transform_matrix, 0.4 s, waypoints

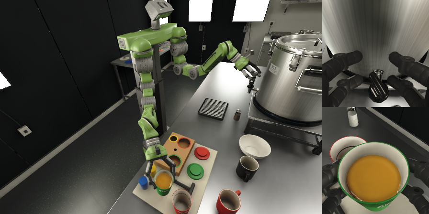R 601 -633 140, 69 -44 -58, -50 -87 7, 68, tips 18 -44 147, 18 40 147, -18 38 147, -18 -41 147. L 690 163 318, 80 15 -58, 19 -98 0, 33, tips 18 25 146, 18 -25 147, -18 -25 147, -18 25 147. Base. Camera 823 -826 751, -56 56 -60, 75 66 -8
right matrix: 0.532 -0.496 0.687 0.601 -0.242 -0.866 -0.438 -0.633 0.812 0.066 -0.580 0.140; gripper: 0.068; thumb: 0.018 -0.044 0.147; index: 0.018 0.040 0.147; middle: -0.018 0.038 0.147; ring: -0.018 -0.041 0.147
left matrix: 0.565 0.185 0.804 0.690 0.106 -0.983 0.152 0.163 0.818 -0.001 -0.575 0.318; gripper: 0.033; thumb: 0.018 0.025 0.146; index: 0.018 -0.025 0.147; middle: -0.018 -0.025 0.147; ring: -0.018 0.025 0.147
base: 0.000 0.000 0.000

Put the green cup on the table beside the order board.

right matrix: 0.732 -0.456 0.506 0.619 -0.231 -0.865 -0.446 -0.632 0.641 0.209 -0.739 0.154; gripper: 0.053; thumb: 0.018 -0.033 0.146; index: 0.018 0.019 0.144; middle: -0.018 0.019 0.144; ring: -0.018 -0.019 0.144
left matrix: 0.565 0.185 0.804 0.689 0.107 -0.983 0.151 0.163 0.818 0.001 -0.576 0.318; gripper: 0.034; index: 0.018 -0.025 0.146; middle: -0.018 -0.025 0.146; ring: -0.018 0.024 0.146
